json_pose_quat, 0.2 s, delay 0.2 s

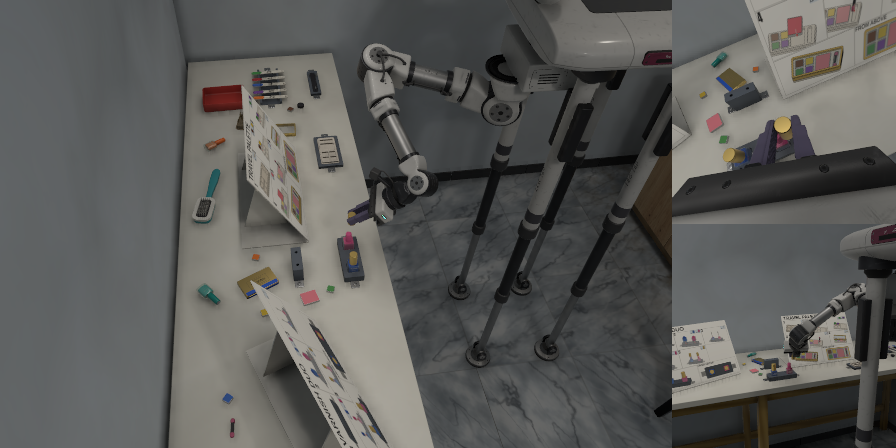R 670 197 119, 76 -15 -63, -19 -98 0, 21. Base. Camera 836 1271 1271, -8 -67 -74, -99 10 1
{"arm": {"position": [0.670, 0.197, 0.119], "rotation": [0.042, 0.899, -0.085, 0.428], "gripper": 0.021}, "base": [0.000, 0.000, 0.000]}

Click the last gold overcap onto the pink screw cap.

{"arm": {"position": [0.664, 0.253, 0.112], "rotation": [0.003, 0.904, -0.005, 0.427], "gripper": 0.000}}
